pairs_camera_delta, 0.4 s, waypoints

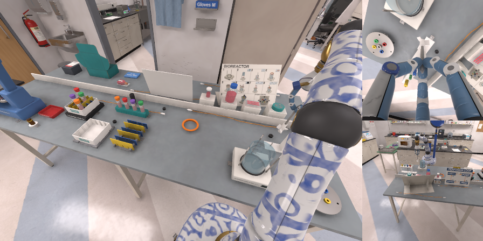R 457 -49 557, -1 71 70, 24 -68 69, 1, tips 0 -9 146, 7 4 146, -8 5 146. Base. Head 14 45. Camera 695, 0 -71 -71

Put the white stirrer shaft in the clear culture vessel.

position x=-69 y=+17 z=-61 rotation rx=-0.6 ry=-2.1 rz=-1.6 grip=+16 thumb thumb_x=+0 thumb_y=+20 thumb_z=-13 index index_x=-25 index_y=-16 index_z=-20 middle middle_x=+24 middle_y=-15 middle_z=-20 | base forward=+0 left=+0 turn_left=+0.0
